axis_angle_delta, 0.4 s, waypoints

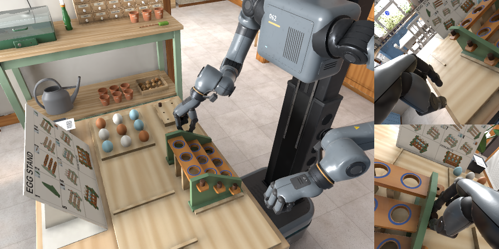R 489 -41 122, -1 20 -98, 94 -34 -8, 1, tips 15 33 123, 24 57 125, 6 45 63, -14 42 56. L 431 389 155, 13 -4 -99, -94 32 -13, 10, tips 17 -27 123, 25 -64 125, 6 -44 75, -13 -40 66. Base. Camera 840 681 812, -34 -69 -63, -89 45 -2

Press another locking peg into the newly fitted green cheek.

right position: 0.0 -0.1 -1.3; rotation: -0.62 0.76 0.17 0.3; gripper: 0.0; thumb: 0.7 2.8 -1.2; index: -0.2 -2.8 -1.5; middle: 0.0 0.0 0.0; ring: 0.0 0.0 0.0
left position: 0.0 0.0 0.0; gripper: 1.0; thumb: 0.0 0.0 0.0; index: 0.0 -0.1 0.0; middle: 0.0 0.0 0.0; ring: 0.0 0.0 0.0
base: 0.0 0.0 0.0
